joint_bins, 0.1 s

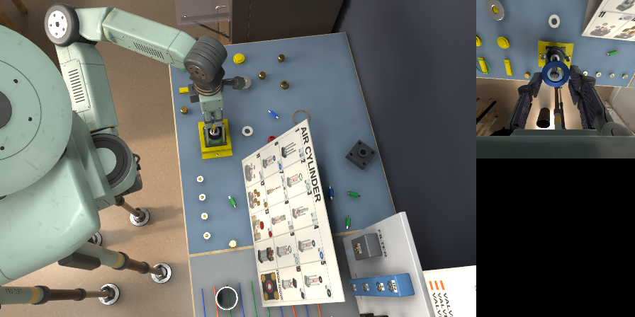R joints -86 109 56 130 53 101 -41, 509 66 1017, 0 0 -100, -22 -98 0, 48. Torso joints 618. Base. Camera 368 -359 1938, 16 29 -95, 91 -42 2

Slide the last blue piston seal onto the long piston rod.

128 126 133 132 132 125 127 89 128 128 128 128
